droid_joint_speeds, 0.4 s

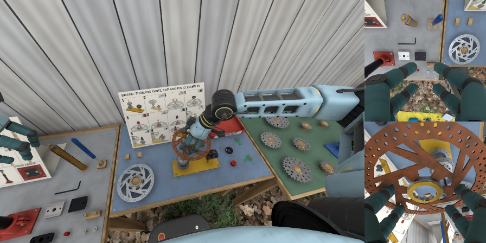R joints 101 58 -109 128 -91 54 91, 404 -97 952, 15 40 -90, -93 37 1, 81, tips 19 -49 131, 19 49 131, -19 40 131, -19 -41 132. L joints 148 81 -126 118 -73 105 -53, 369 352 1098, 0 0 -100, 0 -100 0, 24, tips 19 20 131, 19 -20 131, -19 -20 131, -19 20 131. Torso joints 697. Base. Camera 129 -15 1394, 64 -14 -76, -21 -98 0

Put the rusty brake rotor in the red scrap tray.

[-0.03, 0.22, -0.04, -0.39, 0.02, 0.04, 0.08, 0.41, 0.000, 0.022, 0.001, 0.000, -0.031, -0.001, 0.000, -0.034, -0.002, 0.000, 0.042, -0.001, 0.00, 0.01, 0.00, 0.01, -0.01, -0.01, 0.00, 0.79, 0.000, 0.000, 0.000, 0.000, 0.000, 0.000, 0.000, 0.000, 0.000, 0.000, 0.000, 0.000, 0.004, 0.000, 0.000, 0.000]
